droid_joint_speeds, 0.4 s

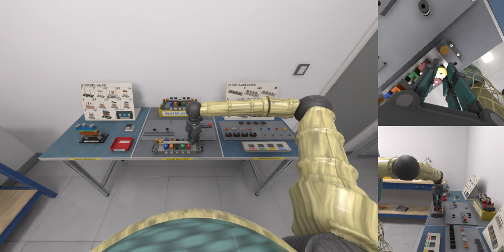R joints 94 45 78 116 -92 -81 136, 652 -132 80, 1 -1 -100, -91 -42 -1, 20. Torso joints 679. Head -10 42. Camera 133 -15 676, 73 -13 -67, -17 -99 0

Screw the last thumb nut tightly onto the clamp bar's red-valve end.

[-0.02, 0.00, 0.01, -0.01, 0.00, 0.00, 1.05, 0.69, 0.002, 0.00, 0.00]
